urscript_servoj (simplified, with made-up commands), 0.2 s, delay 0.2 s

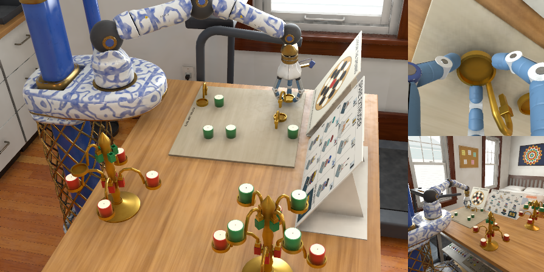R joints -34 76 -39 49 42 66 90, 656 204 33, 0 1 -100, 4 -100 -1, 41, tips 0 -28 146, 25 15 146, -24 14 146. Torso joints 575. Base. Camera 832 -1457 1050, -24 78 -58, 97 25 -6
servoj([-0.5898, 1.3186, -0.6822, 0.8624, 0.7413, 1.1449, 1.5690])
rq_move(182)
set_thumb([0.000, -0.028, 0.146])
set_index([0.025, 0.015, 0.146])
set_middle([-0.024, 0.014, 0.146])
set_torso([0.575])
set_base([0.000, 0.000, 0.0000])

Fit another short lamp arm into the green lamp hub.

servoj([-0.6319, 1.1407, -0.7329, 1.1871, 0.7634, 1.0776, 1.5303])
rq_move(209)
set_thumb([0.000, -0.013, 0.140])
set_index([0.006, 0.003, 0.138])
set_middle([-0.007, 0.004, 0.138])
set_torso([0.574])
